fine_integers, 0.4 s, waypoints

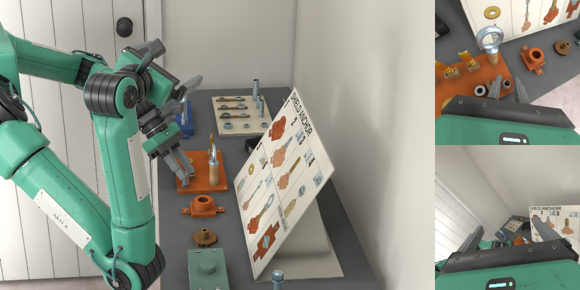R 415 -362 455, 75 65 -7, 57 -71 -42, 110. L 534 -90 52, 41 -51 -76, -78 -63 0, 27. Camera -7 -1615 951, 34 82 -45, 92 -38 0
41501,-36223,45460,-18589,-2649,-14699,11000,53398,-9027,5205,24270,-11606,8989,2714

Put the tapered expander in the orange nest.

41471,-36221,45473,-18589,-2661,-14711,11000,53408,-9080,4888,24273,-11611,8984,2014
